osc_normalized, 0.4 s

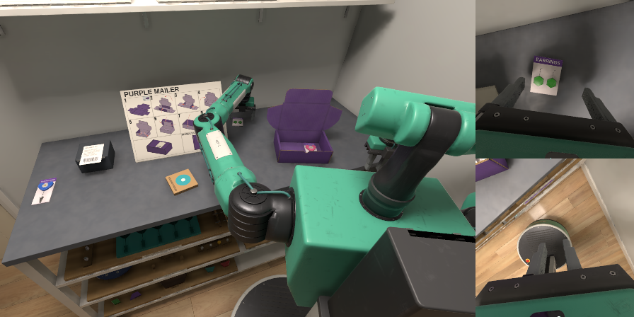R 411 -187 151, 0 1 -100, 0 -100 -1, 30. L 833 321 42, 18 2 -98, 6 -100 0, 104. Base. Camera -269 270 747, 74 4 -67, 9 -99 4

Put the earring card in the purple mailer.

[0.001, 0.002, 0.000, 0.000, 0.000, 0.000, 0.46, 0.001, 0.028, -0.155, -0.003, 0.004, 0.014, -0.16, 0.000, 0.000, 0.000]
